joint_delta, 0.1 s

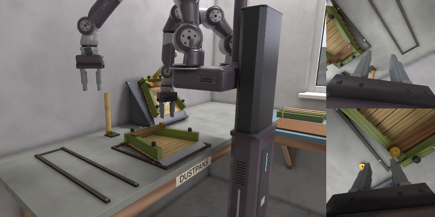R joints -46 39 34 102 2 5 70, 283 43 116, -1 0 -100, 44 90 -1, 45. L joints 42 2 53 82 1 42 -88, 332 434 289, 1 -1 -100, 71 70 0, 43. Torso joints 826. Base. Camera -456 922 388, 64 -74 -20, -75 -66 0

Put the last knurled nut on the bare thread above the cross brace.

R546511521524463444391500 B500500500
